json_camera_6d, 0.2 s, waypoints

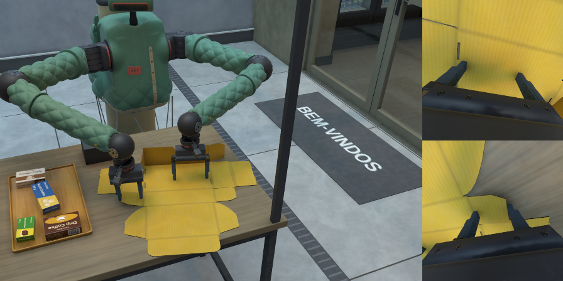R -282 193 1575, 5 83 55, -99 10 -7, 62. L -77 132 1685, 0 91 41, -99 4 -10, 109. Base. Camera 1036, 2 -84 -54
{"right": {"position": [-0.282, 0.193, 1.575], "rotation": [0.111, 0.542, -0.833, -0.993, 0.101, -0.067], "gripper": 0.062}, "left": {"position": [-0.077, 0.132, 1.685], "rotation": [0.114, 0.412, -0.904, -0.994, 0.044, -0.105], "gripper": 0.109}, "base": [0.000, 0.000, 0.000]}

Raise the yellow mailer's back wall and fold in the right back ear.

{"right": {"position": [-0.273, 0.178, 1.566], "rotation": [0.112, 0.542, -0.833, -0.992, 0.105, -0.065], "gripper": 0.060}, "left": {"position": [-0.077, 0.143, 1.692], "rotation": [0.106, 0.415, -0.904, -0.994, 0.054, -0.092], "gripper": 0.110}, "base": [0.000, 0.000, 0.000]}
